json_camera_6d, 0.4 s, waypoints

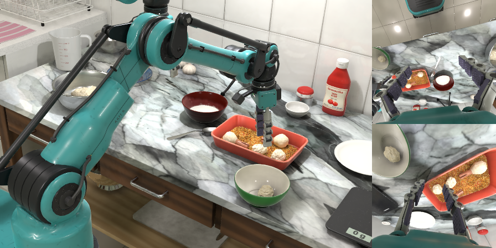R 225 32 1512, 9 85 52, -20 -49 85, 49. L -85 -151 1468, -3 87 50, -82 -31 49, 116. Camera 890, 3 -87 -50
{"right": {"position": [0.225, 0.032, 1.512], "rotation": [-0.977, 0.176, -0.123, -0.196, -0.494, 0.847], "gripper": 0.049}, "left": {"position": [-0.085, -0.151, 1.468], "rotation": [-0.578, 0.390, -0.716, -0.815, -0.313, 0.488], "gripper": 0.116}}

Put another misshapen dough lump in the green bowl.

{"right": {"position": [0.225, 0.027, 1.594], "rotation": [-0.993, 0.115, -0.039, -0.091, -0.489, 0.867], "gripper": 0.049}, "left": {"position": [-0.085, -0.151, 1.468], "rotation": [-0.578, 0.391, -0.716, -0.815, -0.312, 0.488], "gripper": 0.116}}
